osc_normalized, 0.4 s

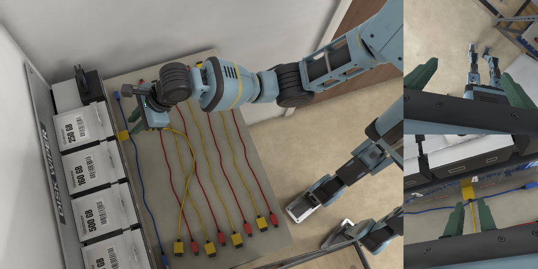R 477 -580 76, 54 -25 -80, -41 -91 0, 24. L 293 199 384, 0 0 -100, 0 -100 0, 110. Camera 599 -167 1030, -23 -27 -93, -75 66 0

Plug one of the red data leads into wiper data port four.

[-0.209, -0.134, 0.051, 0.009, 0.002, -0.642, 0.57, 0.000, 0.000, 0.000, 0.000, 0.000, 0.000, -1.00]
